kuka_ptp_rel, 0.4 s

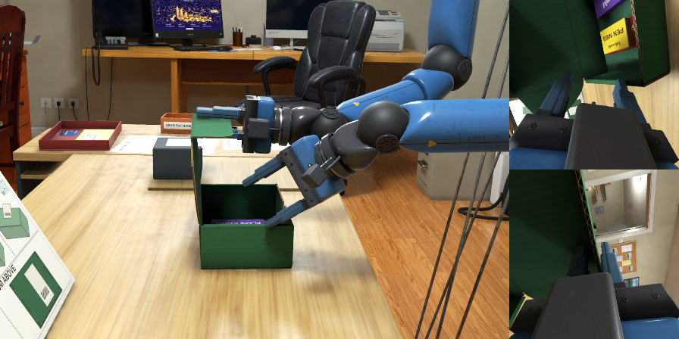R joints -31 -5 84 -115 -33 27, 568 -54 206, 100 2 6, -6 0 100, 22. L joints -6 -19 106 27 -38 -131, 469 111 113, 72 -36 -59, -47 37 -80, 62. Torso joints 790. Base. Camera 543 1072 421, -6 -96 -26, -100 6 2

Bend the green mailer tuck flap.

R: PTP_REL {A1 -1.63, A2 -4.10, A3 16.11, A4 44.50, A5 -1.89, A6 -43.90}
R: GRIP(64.1)
L: PTP_REL {A1 0.05, A2 -0.10, A3 0.42, A4 -0.10, A5 -0.30, A6 0.14}
L: GRIP(63.7)
